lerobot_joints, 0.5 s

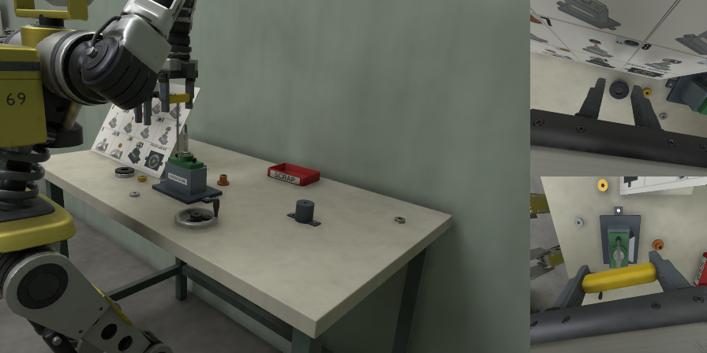R joints 145 -6 -130 96 -26 59 138, 361 46 232, 0 0 -100, 97 23 0, 83. L joints 105 63 -102 116 97 -88 53, 390 260 158, 0 0 -100, 0 -100 0, 38. Torso joints 364. Base. Camera -297 -838 388, 72 62 -30, 66 -74 6
{"right_j1.pos": 145.3, "right_j2.pos": -6.3, "right_j3.pos": -129.6, "right_j4.pos": 95.5, "right_j5.pos": -26.2, "right_j6.pos": 59.4, "right_j7.pos": 137.8, "right_grip.pos": 76, "left_j1.pos": 105.1, "left_j2.pos": 62.5, "left_j3.pos": -102.1, "left_j4.pos": 116.3, "left_j5.pos": 96.7, "left_j6.pos": -88.1, "left_j7.pos": 53.2, "left_grip.pos": 34, "t1.pos": 364.0, "forward.pos": 0.0, "left.pos": 0.0, "turn_left.pos": 0.0}

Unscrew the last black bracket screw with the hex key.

{"right_j1.pos": 144.1, "right_j2.pos": -7.2, "right_j3.pos": -130.4, "right_j4.pos": 96.4, "right_j5.pos": -27.0, "right_j6.pos": 57.1, "right_j7.pos": 138.2, "right_grip.pos": 66, "left_j1.pos": 105.1, "left_j2.pos": 62.5, "left_j3.pos": -102.1, "left_j4.pos": 116.3, "left_j5.pos": 96.7, "left_j6.pos": -88.1, "left_j7.pos": 53.2, "left_grip.pos": 34, "t1.pos": 364.0, "forward.pos": 0.0, "left.pos": 0.0, "turn_left.pos": 0.0}
